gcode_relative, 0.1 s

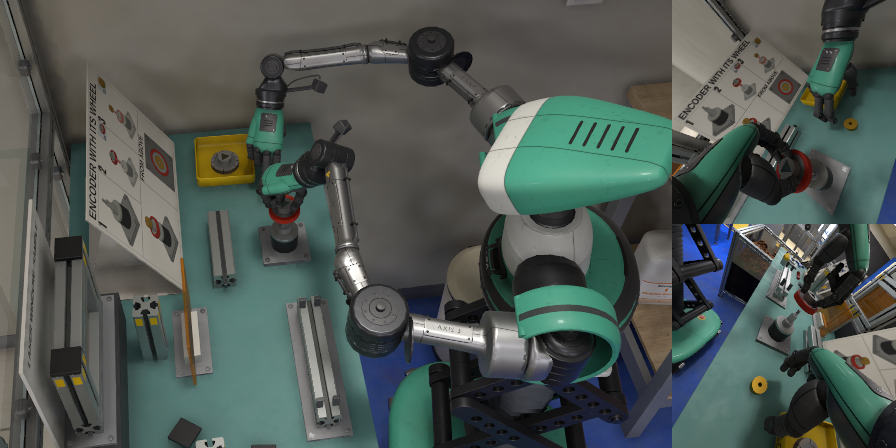R 542 -345 70, 1 0 -100, 6 100 0, 68, tips 15 5 125, 23 88 125, 6 88 125, -10 40 66, -22 39 59. L 509 -173 154, -1 0 -100, -94 35 1, 23, tips 16 -27 124, 24 -65 125, 6 -65 126, -10 -42 58, -21 -40 53. Base. Camera 437 942 1502, -2 -62 -78, -100 -2 4

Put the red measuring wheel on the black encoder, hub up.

T1 G91 G1 X-4.3 Y2.1 Z-7.6 A0.0 B0.0 C4.6 S67.6
T2 G91 G1 X0.7 Y-2.5 Z-2.3 A0.0 B0.0 C0.0 S8.5
T2 M100 (thumb) -0.1 1.9 0.1
